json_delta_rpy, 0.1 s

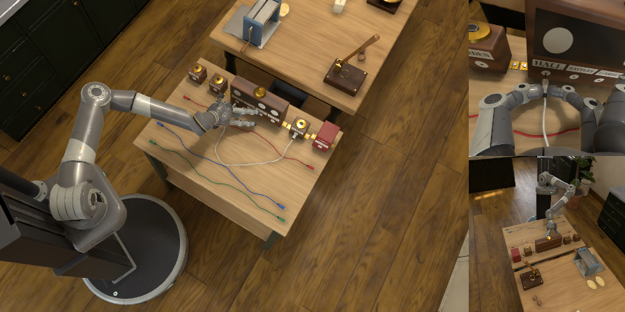R 787 120 38, 76 21 -61, 37 -91 16, 5, tips 0 -18 159, 30 126 156, 0 10 161, -30 123 158. Camera 310 -525 1466, 22 29 -93, 80 -59 0

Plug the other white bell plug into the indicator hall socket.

{"arm": {"position": {"x": 3.5, "y": 1.3, "z": 0.5}, "grip": 0.00}}
